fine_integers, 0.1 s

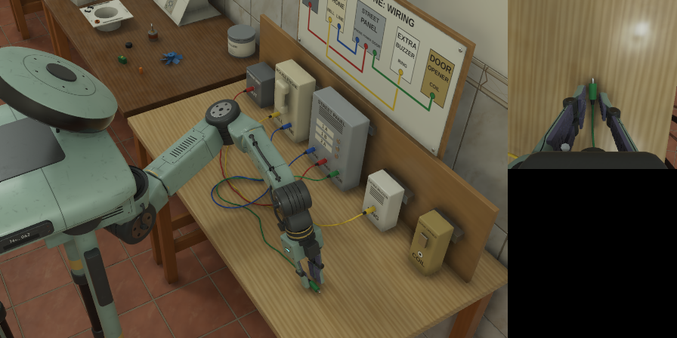R 560 -314 29, 12 -24 -96, -99 -6 -10, 22. Base. Camera -34 -1025 1236, 38 63 -68, 86 -51 1
56042,-31427,2897,21916,-20856,3816,2209,0,0,0

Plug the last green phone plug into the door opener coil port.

56143,-31583,2142,21920,-20819,3820,2210,-5,3,0
